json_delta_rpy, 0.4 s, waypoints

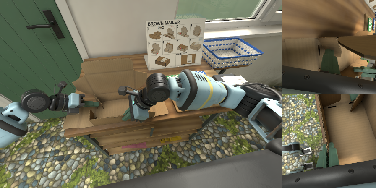R 438 13 48, 4 57 -82, 100 -2 4, 3. L 535 147 37, 25 -71 -66, -28 -71 65, 0. Base. Head -10 50. Camera 206 -14 473, 63 -11 -77, -18 -98 0

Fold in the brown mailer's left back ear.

{"right": {"position": {"x": -0.2, "y": 0.7, "z": -0.5}, "rotation": {"roll": 0.0, "pitch": 0.1, "yaw": 0.2}, "grip": 0.00}, "left": {"position": {"x": 19.4, "y": -25.8, "z": 0.3}, "rotation": {"roll": 3.4, "pitch": -5.5, "yaw": 1.2}}, "base": {"forward": -0.1, "left": -0.1, "turn_left": 0.0}, "head": {"pan": 0.1, "tilt": -0.2}}
